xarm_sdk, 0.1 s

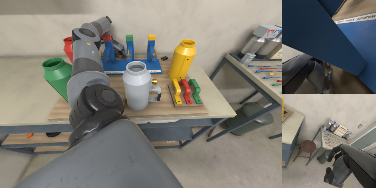R 587 -346 281, 0 -1 -100, 91 41 0, 7, tips 17 30 107, 25 63 109, 6 44 75, -13 40 66. L 400 750 13, 13 14 -98, -71 70 1, 8, tips 17 -28 108, 25 -62 109, 6 -44 75, -13 -40 67. Base. Head 53 50. Camera 96 61 421, 38 52 -76, 80 -60 0
right.set_servo_cartesian([587.0, -346.0, 280.9, -179.8, 0.3, 114.4])
right.set_gripper_position(62)
right.move_thumb(17.1, 29.7, 107.5)
right.move_index(25.4, 63.0, 109.1)
right.move_middle(5.6, 43.5, 74.6)
right.move_ring(-13.1, 40.3, 66.3)
left.set_servo_cartesian([400.3, 750.3, 13.3, 179.6, 10.7, -134.4])
left.set_gripper_position(73)
left.move_thumb(17.2, -28.2, 108.2)
left.move_index(25.3, -62.0, 109.1)
left.move_middle(5.6, -44.0, 74.9)
left.move_ring(-13.1, -40.4, 66.8)
base.move(0.0, 0.0, 0.0)
head.move(53.4, 49.8)

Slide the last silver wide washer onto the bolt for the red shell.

right.set_servo_cartesian([587.1, -345.2, 281.2, -179.8, 0.3, 114.4])
right.set_gripper_position(61)
right.move_thumb(17.8, 29.2, 107.6)
right.move_index(25.7, 63.6, 109.2)
right.move_middle(5.6, 43.7, 74.3)
right.move_ring(-13.3, 40.2, 65.8)
left.set_servo_cartesian([400.0, 751.3, 11.6, 179.5, 10.7, -134.5])
left.set_gripper_position(61)
left.move_thumb(17.4, -29.4, 107.5)
left.move_index(25.4, -59.4, 108.3)
left.move_middle(5.6, -43.9, 74.2)
left.move_ring(-13.1, -40.4, 65.9)
